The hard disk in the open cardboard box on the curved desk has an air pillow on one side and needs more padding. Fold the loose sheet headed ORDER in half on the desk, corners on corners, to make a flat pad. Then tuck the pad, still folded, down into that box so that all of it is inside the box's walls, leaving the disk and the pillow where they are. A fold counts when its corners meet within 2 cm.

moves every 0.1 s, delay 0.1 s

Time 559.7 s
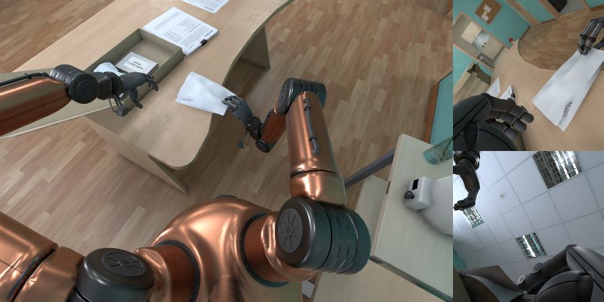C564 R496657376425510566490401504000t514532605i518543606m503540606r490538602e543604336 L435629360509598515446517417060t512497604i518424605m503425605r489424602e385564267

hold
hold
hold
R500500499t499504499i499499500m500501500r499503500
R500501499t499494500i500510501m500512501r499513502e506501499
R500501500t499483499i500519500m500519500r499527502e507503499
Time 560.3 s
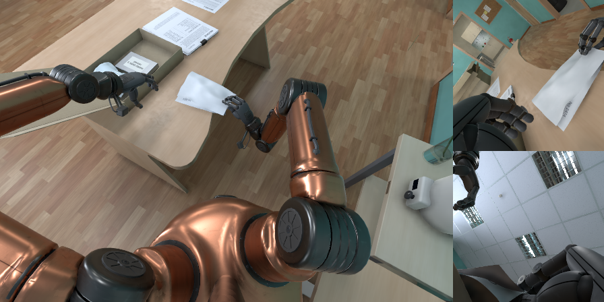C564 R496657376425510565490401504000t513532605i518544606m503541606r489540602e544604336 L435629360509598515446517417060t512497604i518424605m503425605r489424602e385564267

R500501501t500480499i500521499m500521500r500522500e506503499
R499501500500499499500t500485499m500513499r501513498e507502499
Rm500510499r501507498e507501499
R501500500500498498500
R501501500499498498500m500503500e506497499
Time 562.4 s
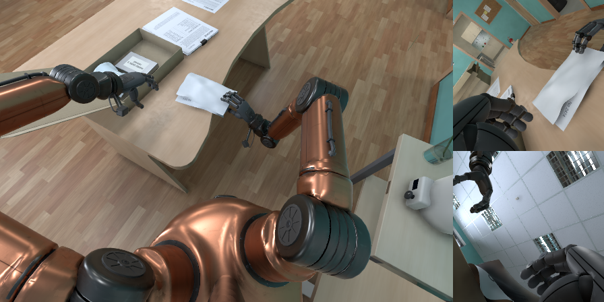C564 R496659376421520558480402506042t513512604i518566605m503566605r489567602e555603334 L435629360509598515446517417060t521493605i518420605m503422605r489424602e385564267

Lt531437466i504467480m500460488r497463486
Lt499440462i503480486m501468485r497467485
Lt487461474i501491493m501483488
Li501494494m500491492r499492493
Lt493494497m500494494r499495494
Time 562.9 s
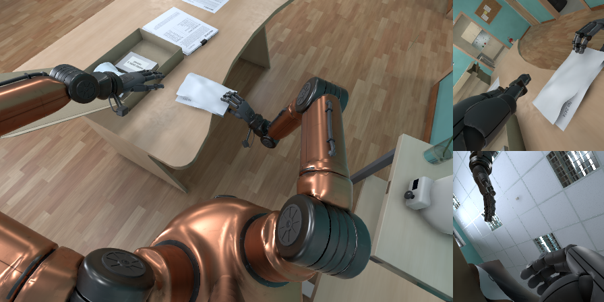C564 R496659376421520558480402506042t513512604i518566605m503566605r489567602e555603334 L435629360509598515446517417026t555419566i522384586m504378592r486383588e385564267

L502501501t495498500
L508508510500498500500t497499500m500497497
L515516519500496499500
L520520525501496499500
L522522528501495500500e526499535
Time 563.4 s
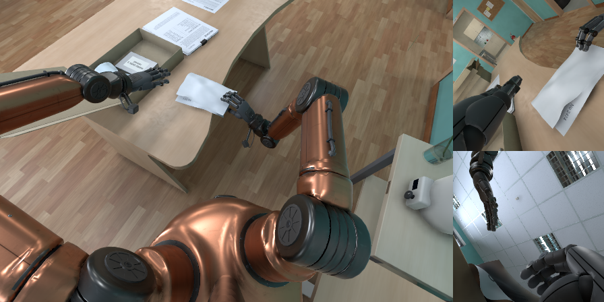C564 R496659376421520558480402506042t513512604i518566605m503566605r489567602e555603334 L439634365509598515450518415025t547413563i523380581m504371585r485378582e388563273

L523523529501495500500e531500537
L523523529501495500500e531504535
L522523528501495500500
L521523528502495499500
L520523528502495499500
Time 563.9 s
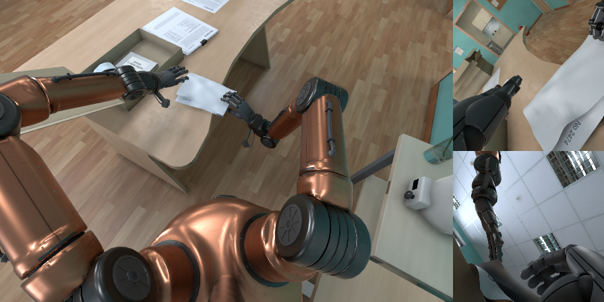C564 R496659376421520558480402506042t513512604i518566605m503566605r489567602e555603334 L451647381508598517457519412025t547413563i523380581m504371585r485378582e403567292

L519523526501496500500
L514523519501497500500
L508524512
L503521507
L502518504
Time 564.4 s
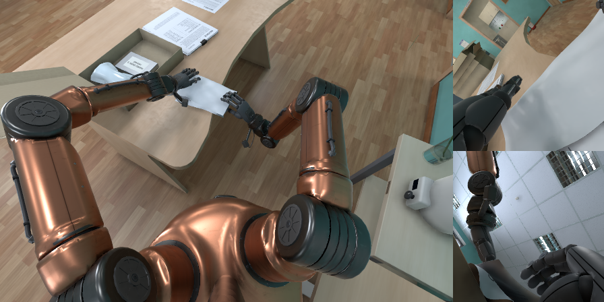C564 R496659376421520558480402506042t513512604i518566605m503566605r489567602e555603334 L459659391508598519462521410025t547413563i523380581m504371585r485378582e409584302

L501514501
L500512500
L499510499
L500510499
L500510499
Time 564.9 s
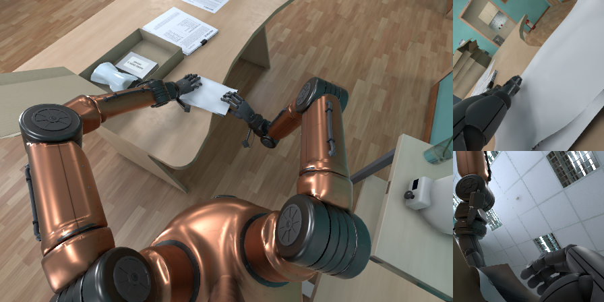C564 R496659376421520558480402506042t513512604i518566605m503566605r489567602e555603334 L459668392508598519462521410025t547413563i523380581m504371585r485378582e410591303

L500510499
L499507500m500501501
L499503500
L500502499
Li499501502m500503503
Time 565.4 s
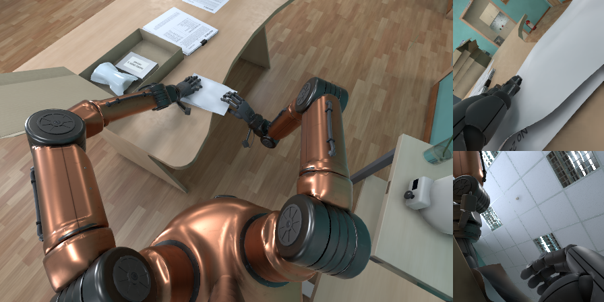C564 R496659376421520558480402506042t513512604i518566605m503566605r489567602e555603334 L459671392508598520462522410027t547413563i523379580m504369583r485378581e409595303

Lm500503504
Li499502502m500504504
Li499501501m500504505
L500496499i499501501
L500487499i499502502m500504505
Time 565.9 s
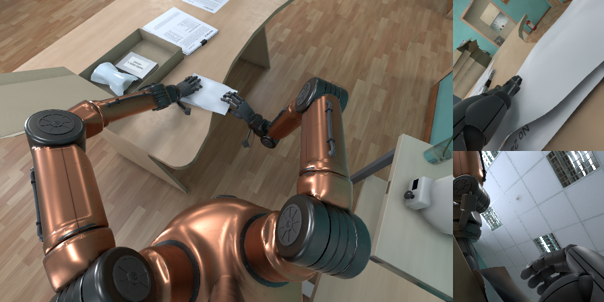C564 R496659376421520558480402506042t513512604i518566605m503566605r489567602e555603334 L459671392508598520462522410026t547413563i522379580m504370584r485378581e409595302

L503478498499501500500
L506473497499502500500i501500500m500500499
L513479494499504500500i501499499m500498498
L520489490500505500500
L520503490500504500500m500499499
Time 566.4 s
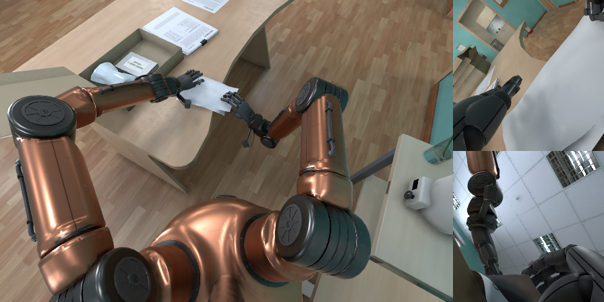C564 R496659376421520558480402506042t513512604i518566605m503566605r489567602e555603334 L463660390509598519458521411025t547413563i523380582m504372586r485378581e410585303

L513516494
L507521497
L503520499
L500516500
L500512500
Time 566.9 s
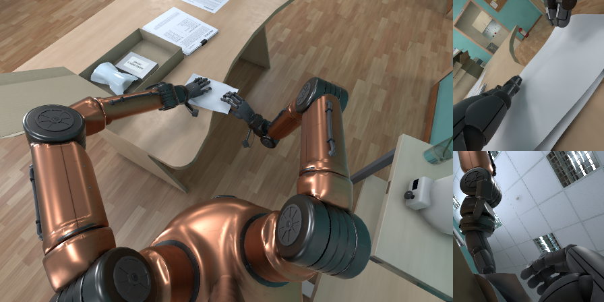C564 R496659376421520558480402506042t513512604i518566605m503566605r489567602e555603334 L469669388509598518456521412025t547413563i523380581m504371586r485378581e411593303

L500507500
hold
L500497499
L500487499
L502478498499501501500m499502502
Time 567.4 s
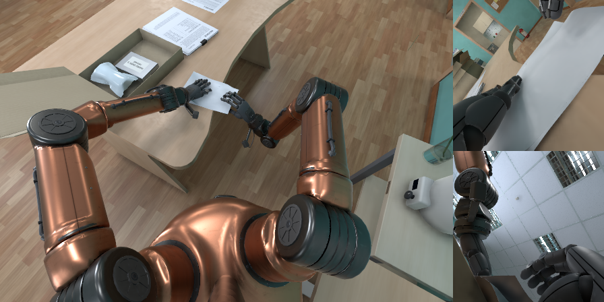C564 R496659376421520558480402506042t513512604i518566605m503566605r489567602e555603334 L468669388510598519456521413025t547413563i523379581m504371585r485378581e410596303

L506474496500502501500m500500501
L513479493500503500500
L521489488499504500500
L521503488500503500500m500499499
L514516492m500499498
